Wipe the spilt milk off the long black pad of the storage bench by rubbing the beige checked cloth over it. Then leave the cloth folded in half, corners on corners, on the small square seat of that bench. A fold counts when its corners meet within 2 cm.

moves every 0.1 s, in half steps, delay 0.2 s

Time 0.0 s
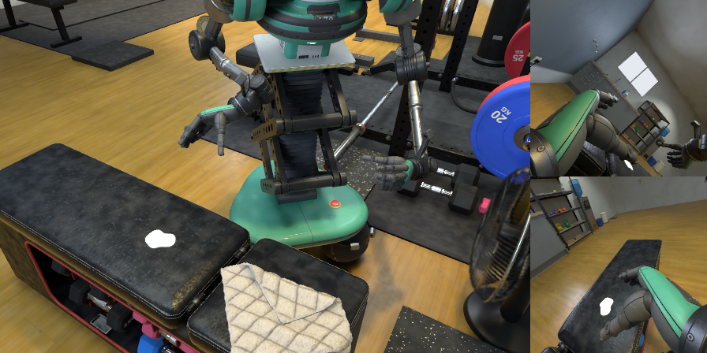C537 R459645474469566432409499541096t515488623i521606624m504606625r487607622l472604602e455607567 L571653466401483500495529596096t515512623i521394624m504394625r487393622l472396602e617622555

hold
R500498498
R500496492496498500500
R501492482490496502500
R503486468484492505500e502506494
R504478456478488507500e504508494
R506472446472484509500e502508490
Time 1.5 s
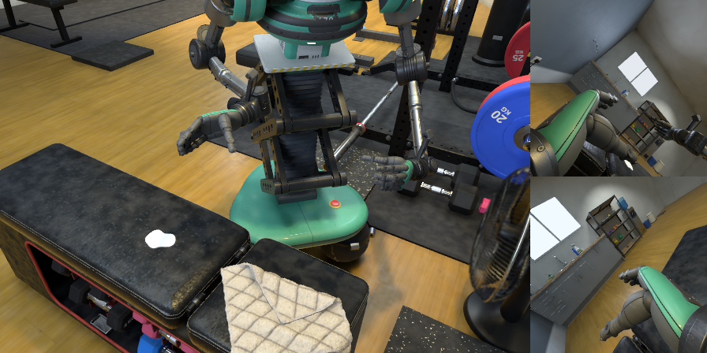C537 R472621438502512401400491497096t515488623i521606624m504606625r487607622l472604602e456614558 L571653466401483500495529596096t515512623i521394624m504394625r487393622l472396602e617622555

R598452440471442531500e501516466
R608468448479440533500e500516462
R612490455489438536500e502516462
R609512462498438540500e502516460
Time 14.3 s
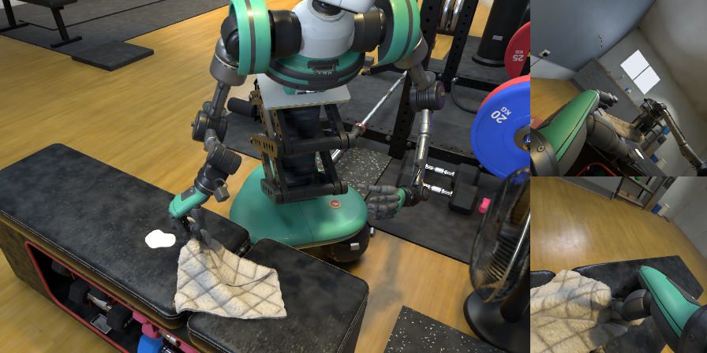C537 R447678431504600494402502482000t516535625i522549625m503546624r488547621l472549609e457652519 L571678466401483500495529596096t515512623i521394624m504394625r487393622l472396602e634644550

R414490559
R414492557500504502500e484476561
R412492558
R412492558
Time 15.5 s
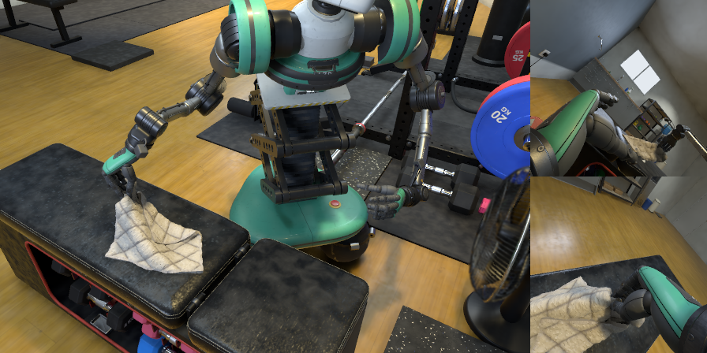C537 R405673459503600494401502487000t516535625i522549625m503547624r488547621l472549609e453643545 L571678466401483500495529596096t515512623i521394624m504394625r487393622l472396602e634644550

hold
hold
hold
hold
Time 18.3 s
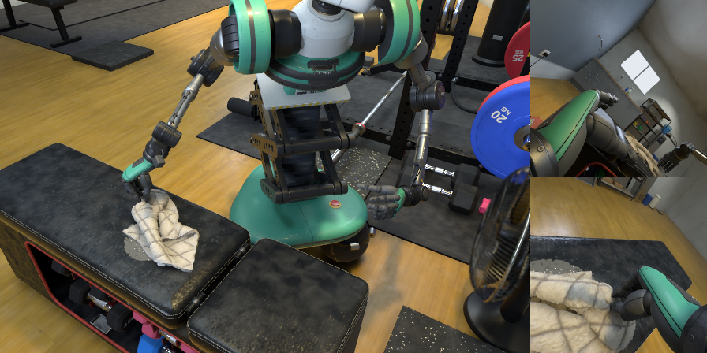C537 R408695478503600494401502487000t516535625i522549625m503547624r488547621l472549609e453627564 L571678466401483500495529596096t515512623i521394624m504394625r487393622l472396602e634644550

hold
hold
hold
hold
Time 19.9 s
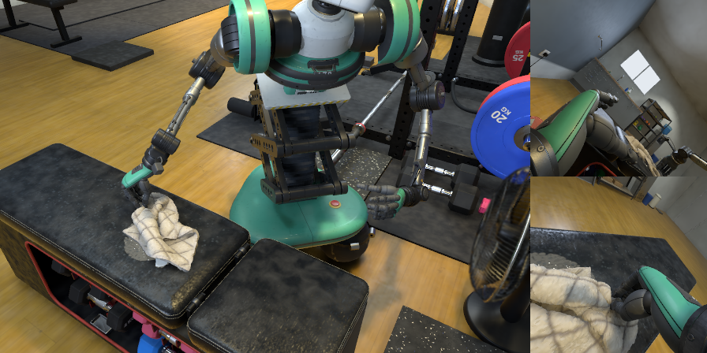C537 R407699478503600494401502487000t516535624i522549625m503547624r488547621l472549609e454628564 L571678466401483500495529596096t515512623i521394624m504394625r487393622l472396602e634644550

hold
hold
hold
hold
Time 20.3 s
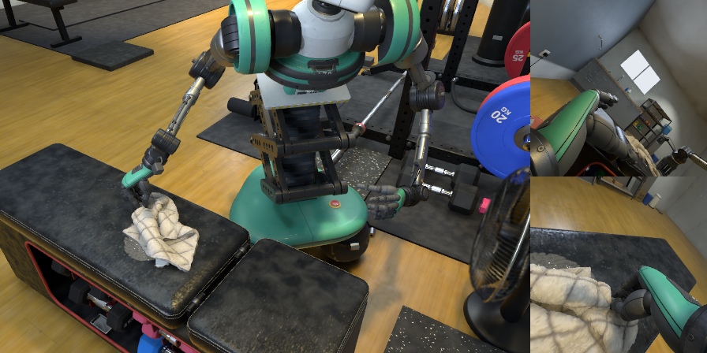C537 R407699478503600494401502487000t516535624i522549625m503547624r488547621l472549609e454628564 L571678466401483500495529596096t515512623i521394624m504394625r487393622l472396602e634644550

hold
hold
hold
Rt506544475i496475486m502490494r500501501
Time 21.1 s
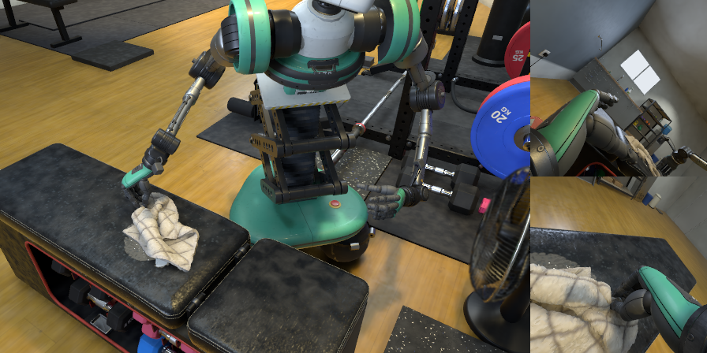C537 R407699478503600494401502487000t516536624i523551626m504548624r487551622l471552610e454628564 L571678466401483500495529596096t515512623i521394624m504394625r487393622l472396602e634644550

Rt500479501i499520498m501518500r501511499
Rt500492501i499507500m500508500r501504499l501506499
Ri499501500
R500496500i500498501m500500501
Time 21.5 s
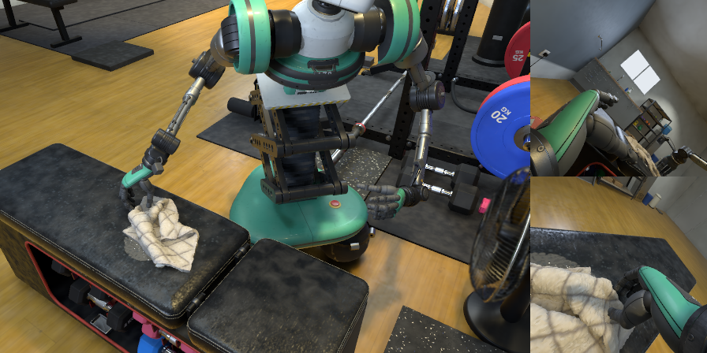C537 R407699478503600494401502487041t515518624i521575625m504573625r487573622l472574610e454628564 L571678466401483500495529596096t515512623i521394624m504394625r487393622l472396602e634644550

R500480500t500502500m500499500e492490504
R500462500e488482508
R500448500
R506442496
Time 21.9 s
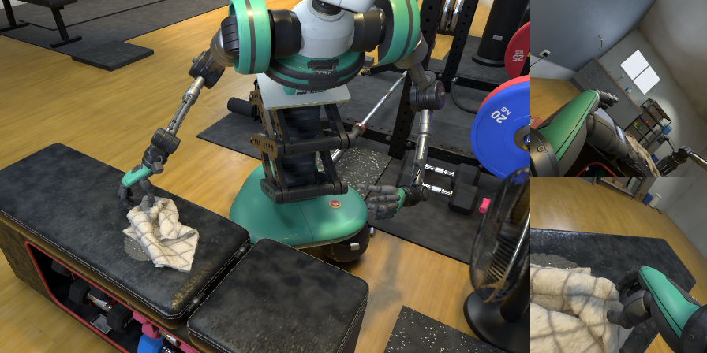C537 R407696478503600494401502487041t515519625i521575625m504575626r487575622l472577609e452626565 L571678466401483500495529596096t515512623i521394624m504394625r487393622l472396602e634644550

R521454485498494506500
R539470472496488512500
R560486456497484518500e502514490
R578494439495480522500e497526478
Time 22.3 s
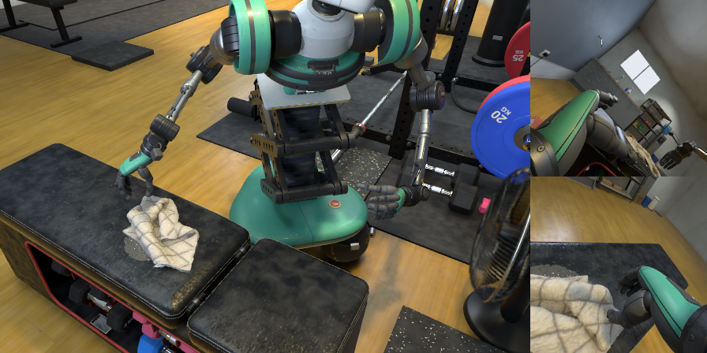C537 R410686476500600493401499484040t515519625i521574625m504574625r487575622l472577609e453625566 L571678466401483500495529596096t515512623i521394624m504394625r487393622l472396602e634644550

R585496433495476524500
R585498435495476524500
R585496435493476524500
R585498435493476524500e496540452
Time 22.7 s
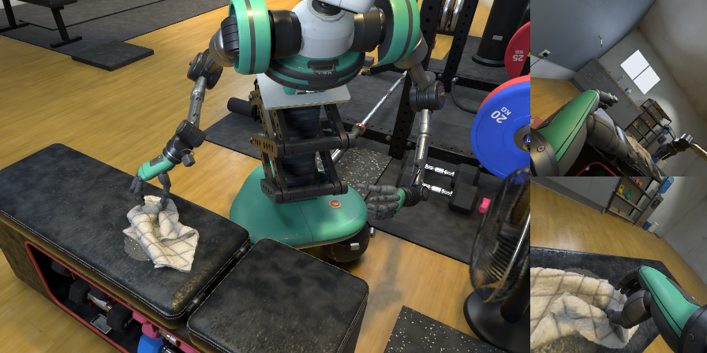C537 R428684461483598488408480468040t515519625i521574625m504574625r487575622l472577609e452631560 L571678466401483500495529596096t515512623i521394624m504394625r487393622l472396602e634644550

R580498437495478524500e494540446
R572498443495480520500e500536448
R554498458497484514500e502526462
R537500473498490510500
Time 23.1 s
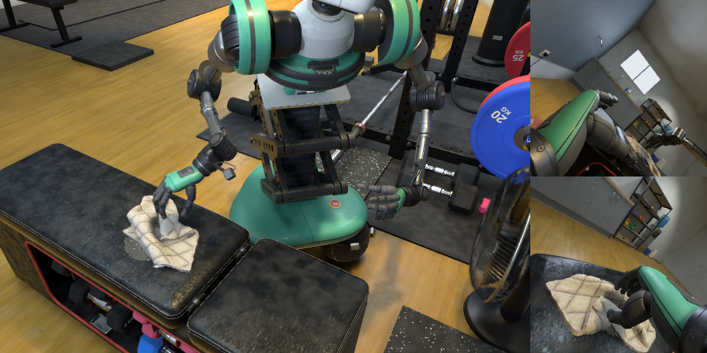C537 R443684449470594481418465456040t515519625i521574625m504574625r487575622l472577609e452640549 L571678466401483500495529596096t515512623i521394624m504394625r487393622l472396602e634644550

R518500487498494506500
hold
hold
hold
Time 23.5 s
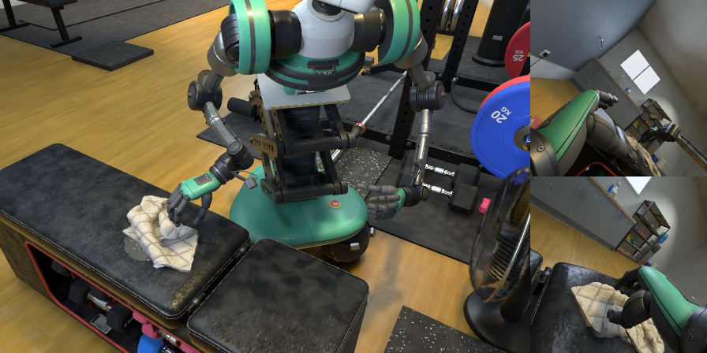C537 R449684444465591478423459451040t515519625i521574625m504574625r487575622l472577609e452642546 L571678466401483500495529596096t515512623i521394624m504394625r487393622l472396602e634644550

hold
hold
hold
Rt512506500i500510500m500504501
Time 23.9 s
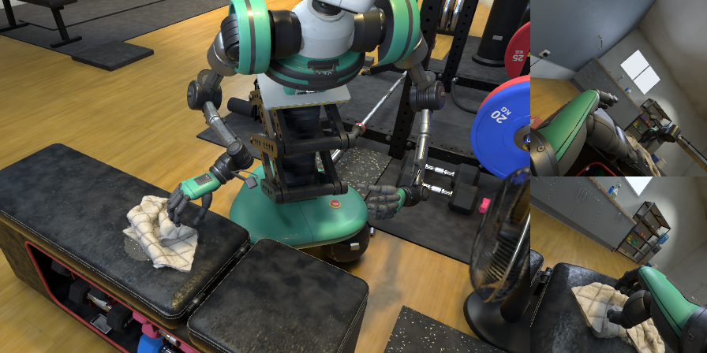C537 R449684444465591478423459451040t515519625i521574625m504574625r487575622l472577609e452642546 L571678466401483500495529596096t515512623i521394624m504394625r487393622l472396602e634644550

Rt538523494i502531497m500517504r499511501l499503500
Rt551545479i504550487m500547498r498535498l496513498
Rt541561463i505554475m500564484r496553488l491532489
Rt506565454m501554479r496554477l490537482
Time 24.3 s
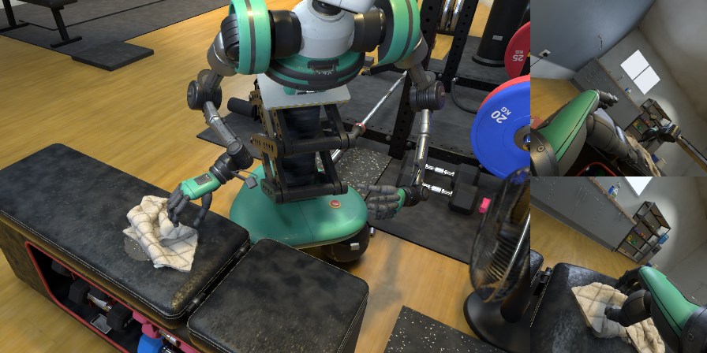C537 R449684444465591478423459451045t551539620i523604623m504594629r487588623l471581609e452642546 L571678466401483500495529596096t515512623i521394624m504394625r487393622l472396602e634644550

Rt489544467m501529483r497535479l493528483
Rt484523484i501509491m501511491l497513489
Rm500508492r500507493l499506494
R500502500t496502499l499505495
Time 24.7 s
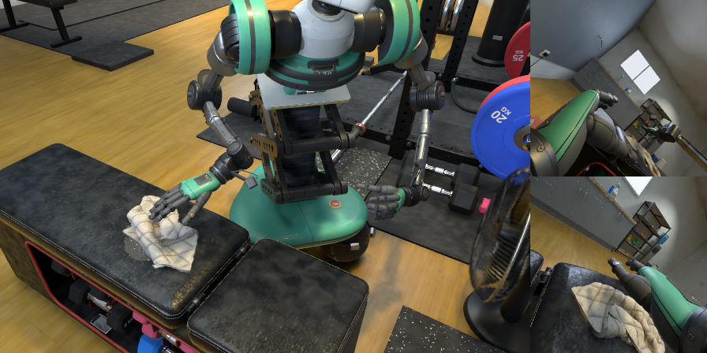C537 R449684444465591478423459451027t559601576i526640600m505647608r482642601l462618591e452642546 L571678466401483500495529596096t515512623i521394624m504394625r487393622l472396602e634644550

R500516500
R500534500
R500550500
R500560498500502498500
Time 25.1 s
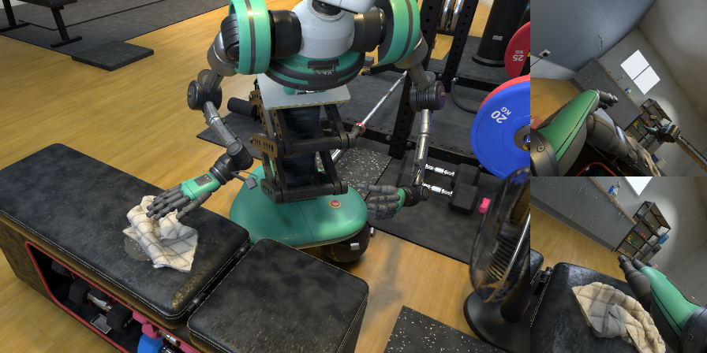C537 R449686444465591478423459451030t555604575i527644597m504653602r483645597l461623586e453643546 L571678466401483500495529596096t515512623i521394624m504394625r487393622l472396602e634644550

R500564498e506510488
R500564500
R502566500
R502564500
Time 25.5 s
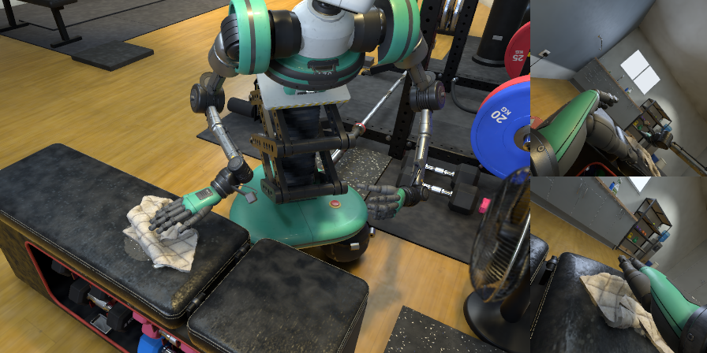C537 R449699444466591478423459451030t555604574i527644597m504653602r483645597l461623586e455645544 L571678466401483500495529596096t515512623i521394624m504394625r487393622l472396602e634644550

R500556500
R500542500
R500524500
hold
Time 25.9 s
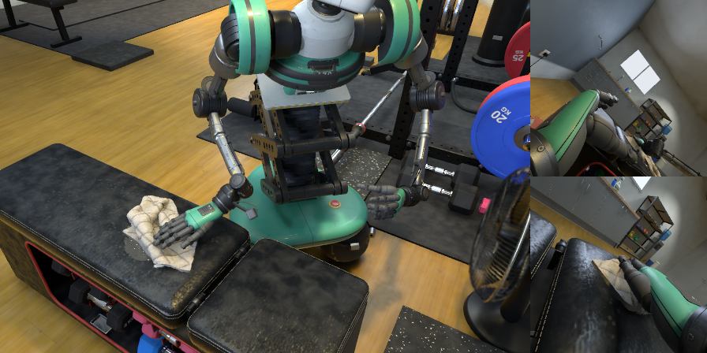C537 R449713444466591478423459451030t555604574i527644597m504653602r483645597l461623586e458647541 L571678466401483500495529596096t515512623i521394624m504394625r487393622l472396602e634644550

R500500500
R500500502502500500500
hold
R500498500
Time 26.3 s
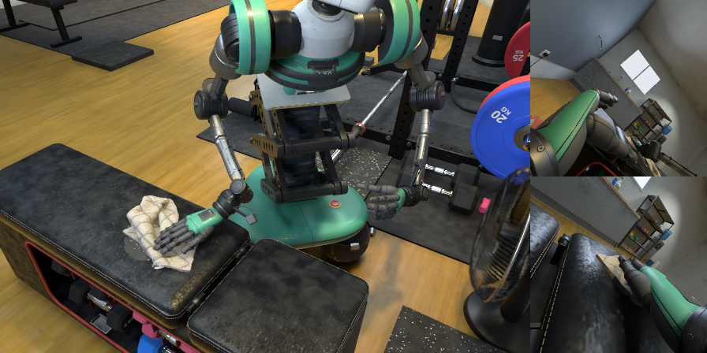C537 R449714444466591478423459451030t555604574i527644597m504653602r483645597l461623586e458648541 L571678466401483500495529596096t515512623i521394624m504394625r487393622l472396602e634644550

hold
hold
hold
hold
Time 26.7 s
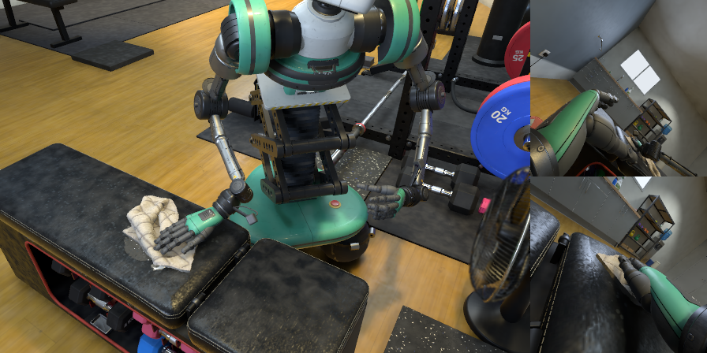C537 R449714444466592479423460451030t555604574i527644597m504653602r483645597l461623586e458648541 L571678466401483500495529596096t515512623i521394624m504394625r487393622l472396602e634644550

hold
hold
hold
hold
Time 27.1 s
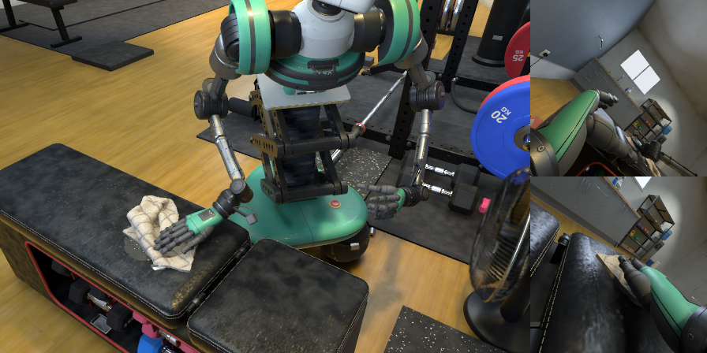C537 R449714444466592479423460451030t555604574i527644597m504653602r483645597l461623586e458648541 L571678466401483500495529596096t515512623i521394624m504394625r487393622l472396602e634644550

hold
hold
hold
hold
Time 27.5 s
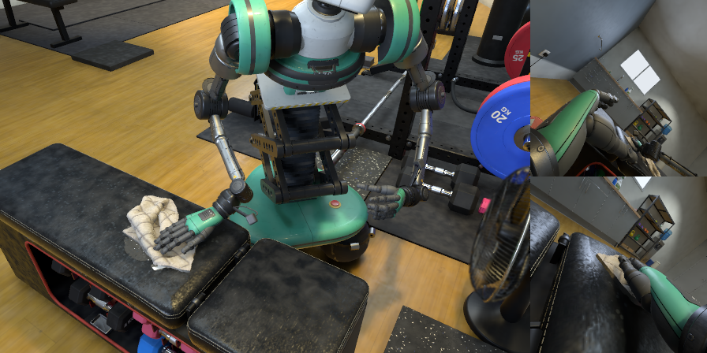C537 R449714444466592479423460451030t555604574i527644597m504653602r483645597l461623586e458648541 L571678466401483500495529596096t515512623i521394624m504394625r487393622l472396602e634644550

hold
hold
hold
hold
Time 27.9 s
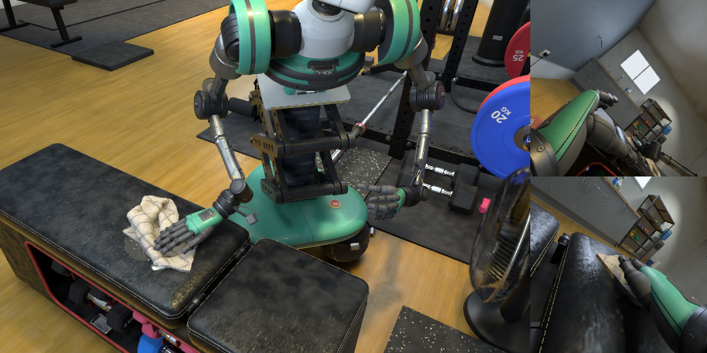C537 R449714444466592479423460451030t555604574i527644597m504653602r483645597l461623586e458648541 L571678466401483500495529596096t515512623i521394624m504394625r487393622l472396602e634644550

hold
R498502490
R495508474498498500500
R493512468
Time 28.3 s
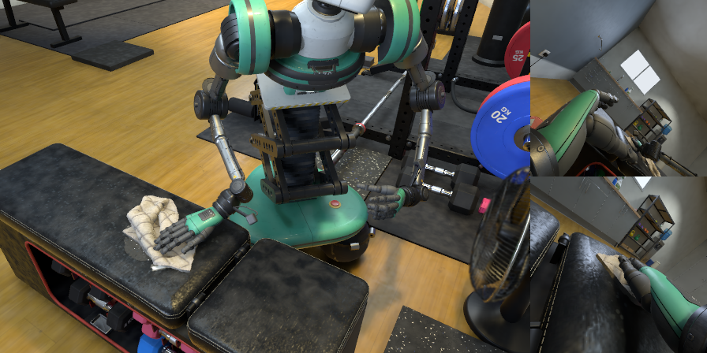C537 R449714444466592479423460451030t555604574i527644597m504653602r483645597l461623586e458648540 L571678466401483500495529596096t515512623i521394624m504394625r487393622l472396602e634644550

R493512470
R495510480
R498510492
R500512498
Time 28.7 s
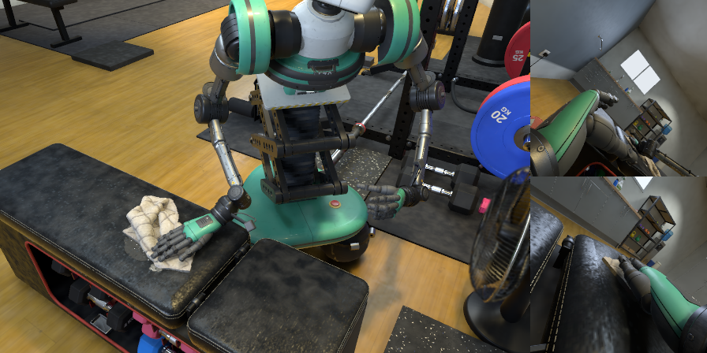C537 R448716437466591478423459451030t555604574i527644597m504653602r482645597l461623586e459650535 L571678466401483500495529596096t515512623i521394624m504394625r487393622l472396602e634644550

R502512500r500499501
R498510490
R489510474r500497503
R473510469r501497504
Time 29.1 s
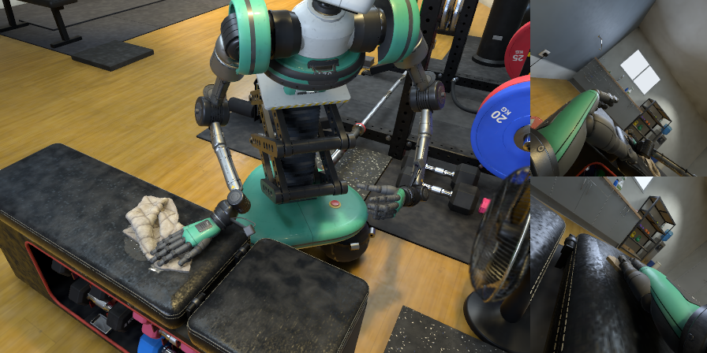C537 R448718437466591477423459451030t555604574i527644597m504654601r482647595l461623586e459651534 L571678466401483500495529596096t515512623i521394624m504394625r487393622l472396602e634644550

R455508478r502496505l500500499
R444508500m500499501r502496505l500500499
R443510524r501496505
R460512548t500501500l499499500
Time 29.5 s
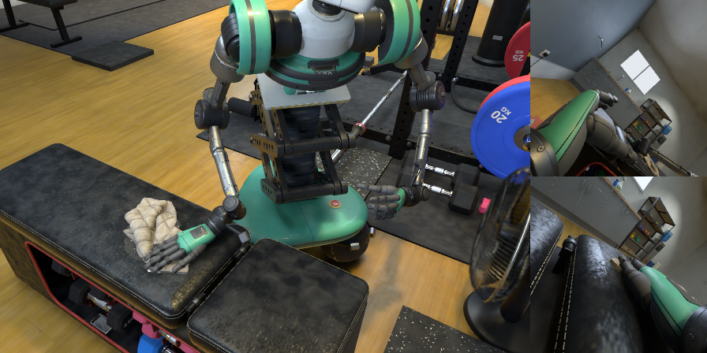C537 R442719432465591477424458451030t555603574i527644596m504654602r483646596l461623586e457651531 L571678466401483500495529596096t515512623i521394624m504394625r487393622l472396602e634644551

R484512563r499497504l497499500
R507512570r498496504l496499499 L500498500
R521512571r497495505l496498499
R529512571t498500501r496495505l496499498
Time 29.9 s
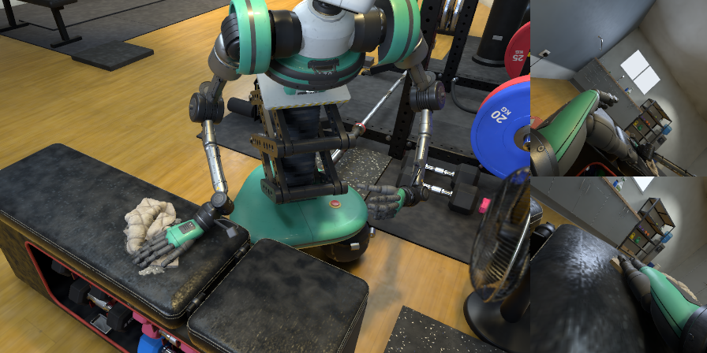C537 R436720442464591477425458450030t556604574i527644596m505654602r485646596l462623586e455647539 L571678466401483500495529596096t515512623i521394624m504394625r487393622l472396602e634644550

R533510571r496495505l496500496
R535510571i500499501m499499501
R535510571r496494506l498502496 L498500498
R533510565t500499502m499498502l499503496
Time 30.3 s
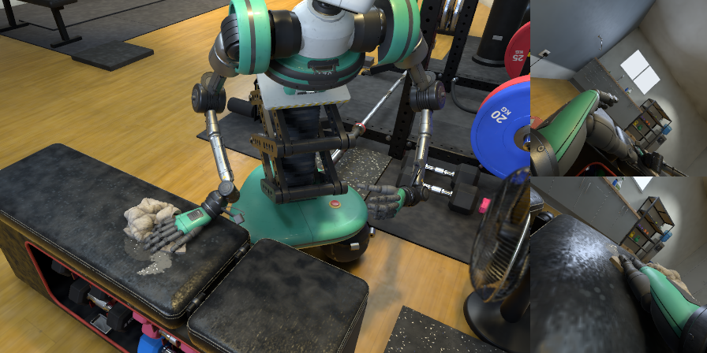C537 R442720454465591477424458450030t555605573i527644596m505654601r484646596l459623582e457643549 L571678466401483500495529596096t515512623i521394624m504394625r487393622l472396602e634644550

R526510555r496494507l500500502
R518510539r496494507l501499504 L500498500
R509510524l502497506
Rt500499502m500498503r497493508l501498503
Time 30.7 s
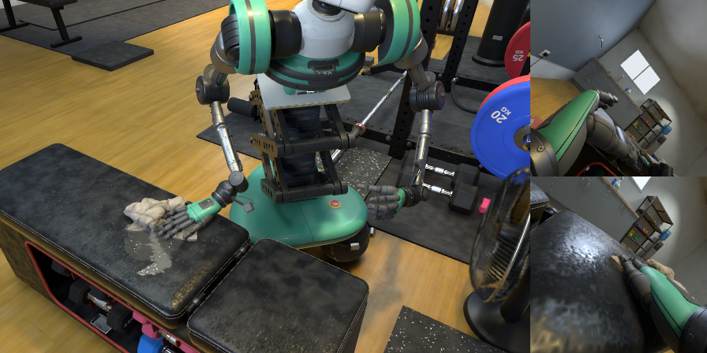C537 R447719464465591477424458450030t555604574i527644596m504654601r483646596l457625580e459639555 L571678466401483500495529596096t515512623i521394624m504394625r487393622l472396602e634644550

Rr497492508l501498504
Ri500499502l501498503
Rt500499502l501497504
Rt501499502r497492508
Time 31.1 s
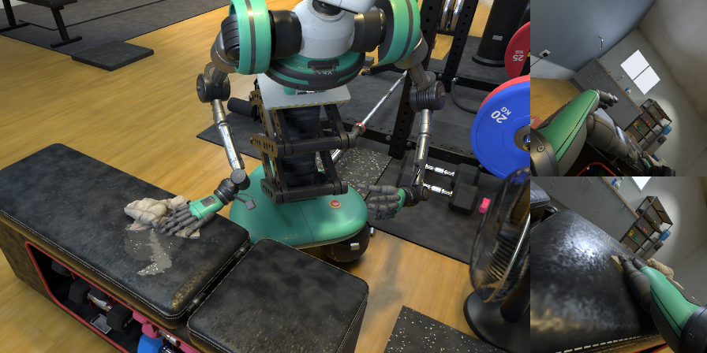C537 R448719465465591477425458450030t556604574i527644597m504654602r483645597l459624584e459639555 L571678466401483500495529596096t515512623i521394624m504394625r487393622l472396602e634644550

R504512508i499497503
Rt499499502i499499500m499499501
Ri499497502
Ri499500500
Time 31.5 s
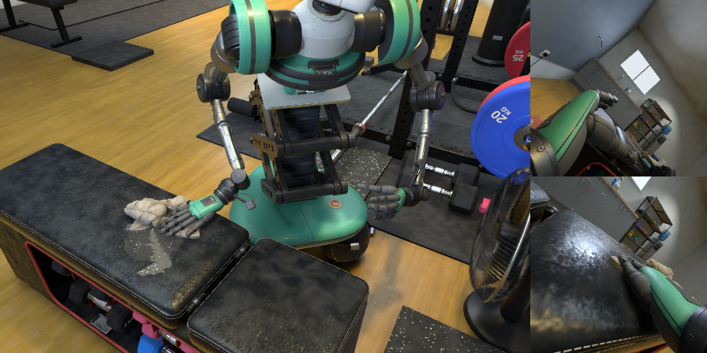C537 R448719465465591477425458450030t555604575i527643598m504654602r482645597l460623585e459639555 L571678466401483500495529596096t515512623i521394624m504394625r487393622l472396602e634644550

Rt500499501i500499500m500498502l501497503
hold
Ri500499500
Ri500499501
